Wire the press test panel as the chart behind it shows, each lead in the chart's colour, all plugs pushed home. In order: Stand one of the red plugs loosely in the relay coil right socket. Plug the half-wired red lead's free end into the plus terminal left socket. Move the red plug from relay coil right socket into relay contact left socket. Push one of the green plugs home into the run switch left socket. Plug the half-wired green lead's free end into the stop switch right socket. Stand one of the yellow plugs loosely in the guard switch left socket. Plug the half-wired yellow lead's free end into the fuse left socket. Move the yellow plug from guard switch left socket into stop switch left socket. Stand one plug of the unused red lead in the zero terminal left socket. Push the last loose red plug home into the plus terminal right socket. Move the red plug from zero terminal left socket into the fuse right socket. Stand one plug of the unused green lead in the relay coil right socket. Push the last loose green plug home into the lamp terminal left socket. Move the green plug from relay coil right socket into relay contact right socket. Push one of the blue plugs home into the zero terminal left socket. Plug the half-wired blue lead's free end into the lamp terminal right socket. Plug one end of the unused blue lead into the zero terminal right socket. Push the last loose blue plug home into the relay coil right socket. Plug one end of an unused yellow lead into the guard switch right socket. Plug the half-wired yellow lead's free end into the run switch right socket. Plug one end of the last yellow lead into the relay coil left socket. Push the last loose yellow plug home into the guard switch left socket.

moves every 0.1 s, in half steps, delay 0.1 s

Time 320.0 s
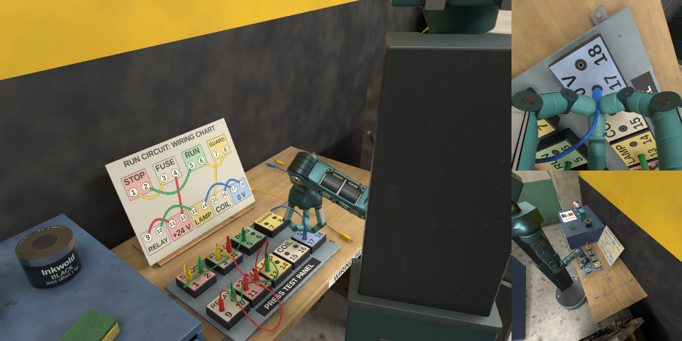C529 R526669475500600500480500402006t500489637i509505638m490506638e578626427

Rt500522481i473485468m528484468
Rt500523479i471483464m530483464
hold
R500504500
R500510500
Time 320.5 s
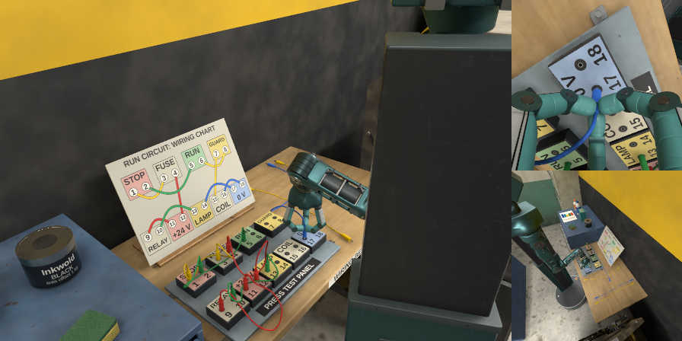C529 R526670475500600500480500402005t500490636i509505638m490506637e578626427

R501514502
R501518502
R500522500
R501522502
